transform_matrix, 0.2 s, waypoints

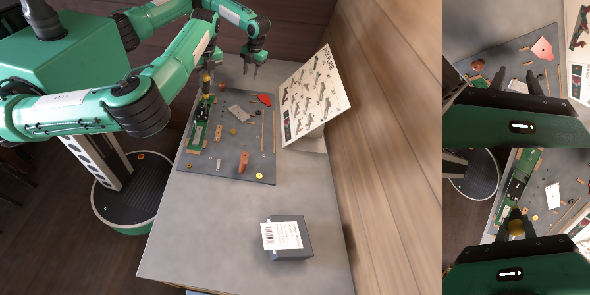R 452 184 228, 0 0 -100, 70 71 0, 28. L 585 424 144, 1 0 -100, 94 -35 1, 47. Base. Camera 694 -435 716, -15 57 -81, 95 31 4
right matrix: -0.714 0.700 -0.002 0.452 0.700 0.714 -0.002 0.184 0.000 -0.003 -1.000 0.228; gripper: 0.028
left matrix: 0.353 0.935 0.008 0.585 0.935 -0.353 0.002 0.424 0.005 0.007 -1.000 0.144; gripper: 0.047
base: 0.000 0.000 0.000

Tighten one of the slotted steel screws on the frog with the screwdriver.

right matrix: -0.999 0.039 -0.001 0.452 0.039 0.999 -0.003 0.184 0.001 -0.003 -1.000 0.226; gripper: 0.000
left matrix: 0.357 0.934 0.014 0.585 0.934 -0.357 0.010 0.424 0.015 0.010 -1.000 0.144
base: 0.000 0.000 -0.001
